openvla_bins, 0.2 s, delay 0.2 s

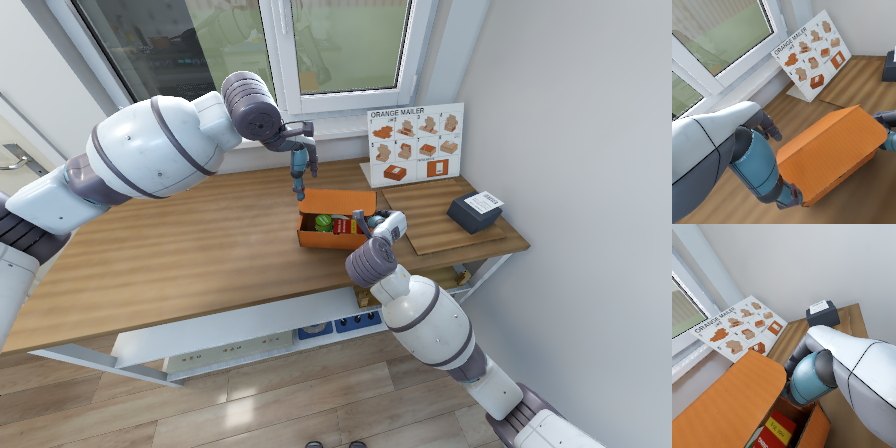R 120 -25 695, -27 -26 93, 95 -25 20, 0, tips 22 49 153, 25 69 155, 9 55 79. L -78 -115 616, 9 74 67, -24 67 -70, 61, tips 21 -3 153, 21 -114 155, 8 -54 93. Base. Head 0 48. Camera 621, 0 -67 -74

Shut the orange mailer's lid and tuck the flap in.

128 128 128 128 128 128 0 128 128 128 128 128 128 128 128 128 148 137 133 127 126 132 93 128 123 128 128 134 128 128 128 128 128 128 128 128 128
